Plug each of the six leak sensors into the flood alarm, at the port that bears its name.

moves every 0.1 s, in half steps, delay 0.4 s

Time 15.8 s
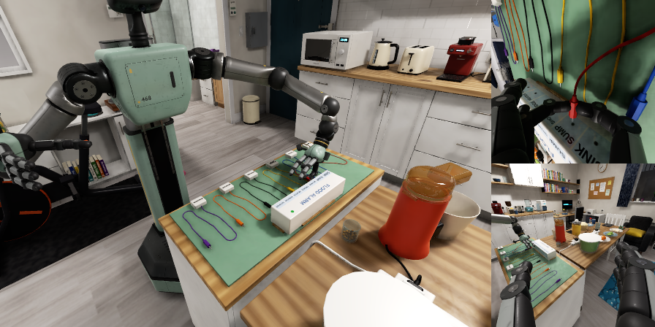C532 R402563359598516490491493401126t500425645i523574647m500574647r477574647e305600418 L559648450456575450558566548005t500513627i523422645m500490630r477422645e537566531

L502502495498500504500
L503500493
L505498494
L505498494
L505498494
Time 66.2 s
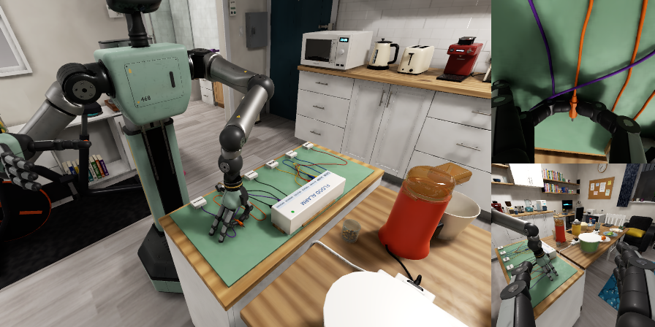C532 R401563359598516490491493401126t500425645i523574647m500574647r477574647e305600418 L491657399505599486575506566005t500513628i523404635m500490630r477411640e514560472

L522434523483502523500r500503501
L537442534481502527500r500504502e563490599
L556456550479504528500r500505502e562496619
L572474564479504528500e555508635
L582490570479502528500e541518637
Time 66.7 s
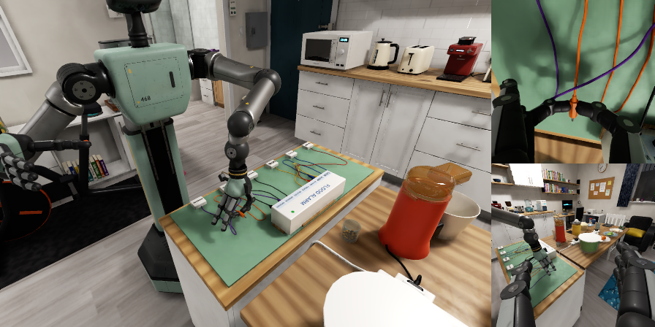C532 R401563359598516490491493401126t500425645i523574647m500574647r477574647e305600418 L493646401496598478574517565005t500513628i523411640m500490630r477417643e521557480

L587498570479502528500e527516624
L586508568482502525500
L585518559483502523500
L573528542485502519500
L559536529486502516500
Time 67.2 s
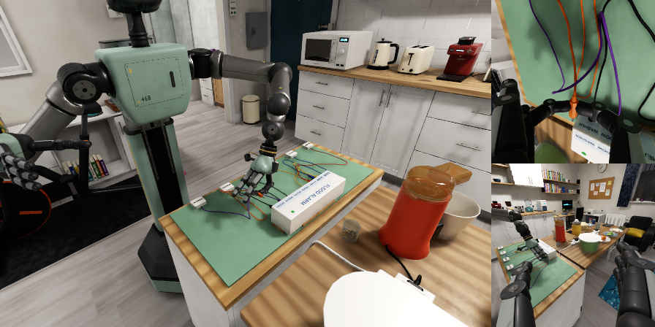C532 R401563359598516490491493401126t500425645i523574647m500574647r477574647e305600418 L513638417471586459567549556005t500513628i523411640m500490630r477422645e537558519

L542536515490502513500
L526532505494500508500
L513522500496500505500
L506514501
L504506500
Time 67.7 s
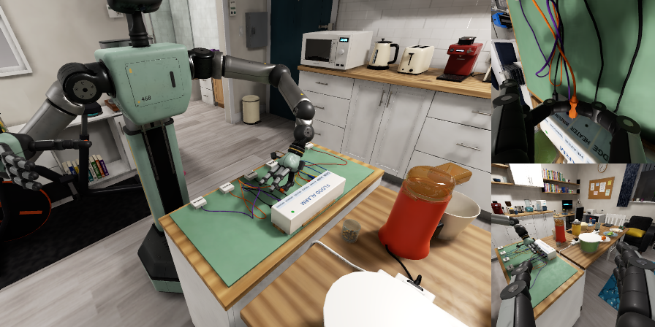C532 R402563359598516490491493401126t500425645i523574647m500574647r477574647e305600418 L532645427456574449558567547005t500513628i523411640m500490630r477422645e537563530

L502502501499500502500
hold
hold
hold
hold
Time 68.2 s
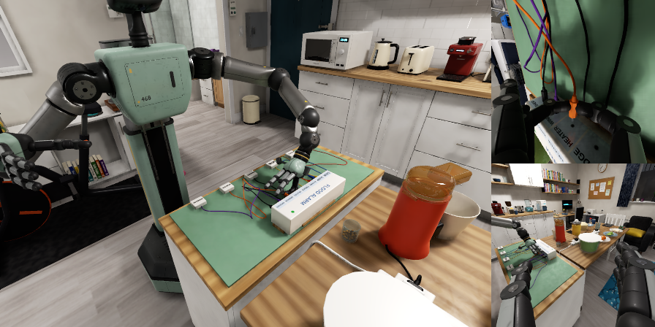C532 R401563359598516490491493401126t500425645i523574647m500574647r477574647e305600418 L534649427454572447556569545005t500513628i523411640m500490630r477422645e537566529

hold
L500498500
L503498499
L503498497502500501500
L504498495
L506496496
L506498496
L507498494
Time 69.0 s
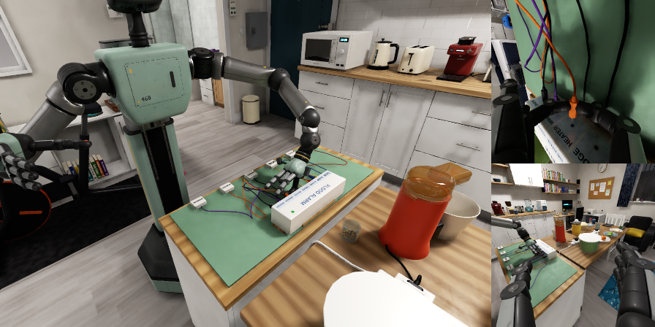C532 R401563359598516490491493401126t500425645i523574647m500574647r477574647e305600418 L534649426454571447556570545005t500513628i523411640m500490630r477422645e537566527

L505498494
L505498494
L507498494
L508498493
L509496489
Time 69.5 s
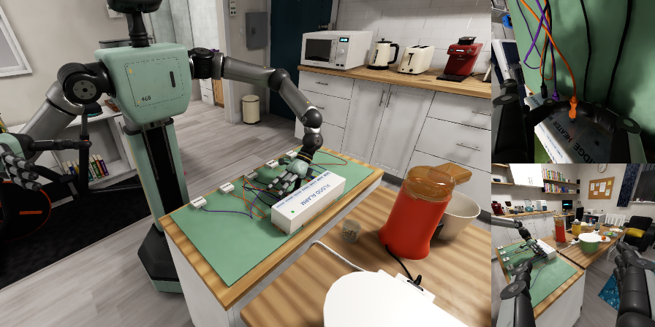C532 R401563359598516490491493401126t500425645i523574647m500574647r477574647e305600418 L536649425453572448556569546005t500513628i523411640m500490630r477422645e537566524

L509498491
L511496490
L512494488
L516494485
L500500500500500500500
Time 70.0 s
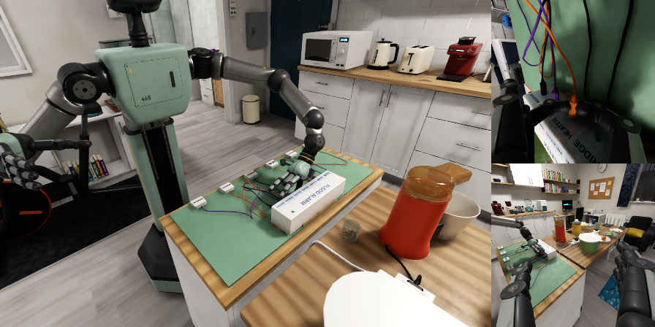C532 R401563359598516490491493401126t500425645i523574647m500574647r477574647e305600418 L537649423453572448555569546005t500512628i523411640m500490630r477422645e536566522

L495500506
hold
hold
hold
hold
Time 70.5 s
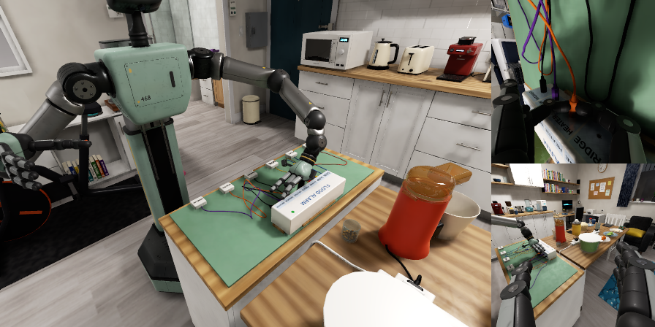C532 R402563359598516490491493401126t500425645i523574647m500574647r477574647e305600418 L538649422453572448555569546005t500512628i523411640m500490630r477422645e536566521

L499498502
hold
hold
hold
hold
